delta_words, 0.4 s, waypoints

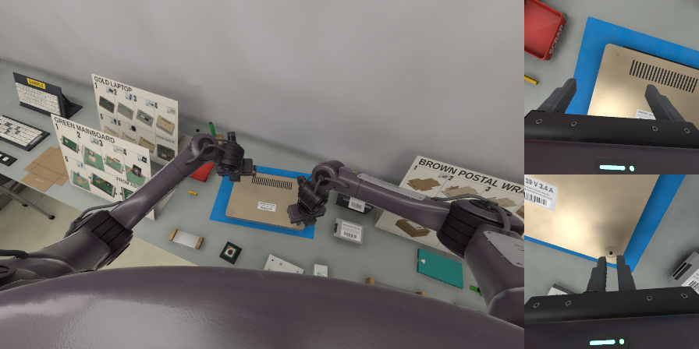R 138 749 265, 0 100 0, 97 0 25, 14. L -86 675 418, -1 94 34, 100 0 1, 100. Base. Camera 813, 0 85 52, 100 0 0

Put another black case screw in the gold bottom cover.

R right 73 up 29 near 43 tipaway 8 cw 10 L right 37 down 8 near 86 tipnear 4 cw 10 tipleft 1 close 40 B500500500
